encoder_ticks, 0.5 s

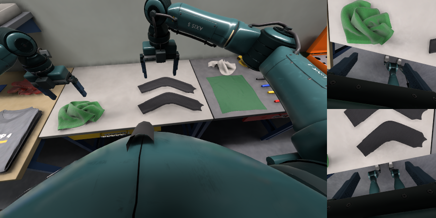R joints 86 18 -78 83 -95 100 -116, 499 -51 1072, 0 0 -100, 0 -100 0, 110. L joints 66 57 -60 95 78 -101 34, 478 334 1021, 0 0 -100, 0 -100 0, 110. Torso joints 467. Base. Head -8 55. Camera 103 -10 1384, 57 -8 -82, -14 -99 0
3031,2257,1161,2993,970,3191,728,110,2801,2702,1367,3134,2939,902,2431,110,467,0,0,2048,1957,2674

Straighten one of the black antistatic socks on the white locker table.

3032,2258,1162,2997,970,3191,730,110,2801,2704,1368,3138,2939,902,2432,110,467,95,22,2034,1957,2673
